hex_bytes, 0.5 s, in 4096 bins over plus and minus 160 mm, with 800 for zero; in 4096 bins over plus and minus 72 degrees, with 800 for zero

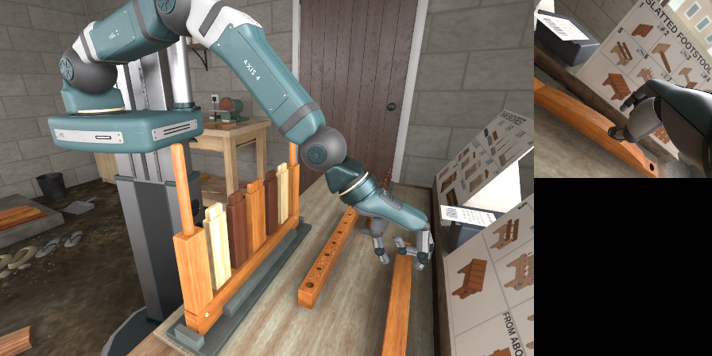R 227 294 374, 15 99 -3, 86 -15 -49, 23, tips 15 21 125, 15 74 125, 6 44 74. Base. Camera 1199, -1 34 94, 100 2 0

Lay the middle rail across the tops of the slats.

7FF7FD7EC80080080084B7FE70980C80F9008157F5892989800800800
